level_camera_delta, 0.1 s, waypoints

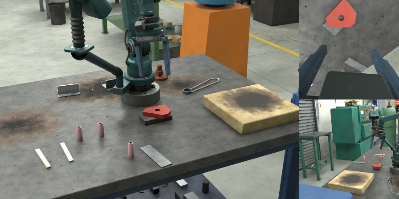R 8 484 1239, 10 97 -21, 90 -18 -39, 80. Camera 1466, -1 42 91, 100 2 0

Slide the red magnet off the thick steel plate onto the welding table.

R500552507540557482500
